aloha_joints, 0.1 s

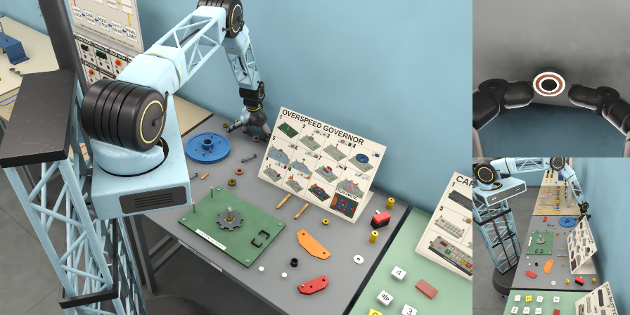R joints -55 82 -3 70 2 18 -81, 541 641 18, 13 12 -98, -70 71 -1, 33, tips 0 -29 158, 30 125 157, 0 27 160, -30 122 159. Torso joints 812. Base. Camera 132 -741 1151, 17 73 -66, 97 -22 0
[-0.966, 1.432, -0.047, 1.226, 0.030, 0.312, -1.414, 0.22, 0.000, -0.029, 0.158, 0.030, 0.125, 0.157, 0.000, 0.027, 0.160, -0.030, 0.122, 0.159, 0.812, 0.000, 0.000, 0.000]

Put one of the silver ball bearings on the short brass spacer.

[-0.965, 1.443, -0.046, 1.224, 0.028, 0.292, -1.414, 0.22, 0.000, -0.029, 0.158, 0.030, 0.125, 0.157, 0.000, 0.027, 0.160, -0.030, 0.125, 0.157, 0.812, 0.000, 0.000, 0.000]
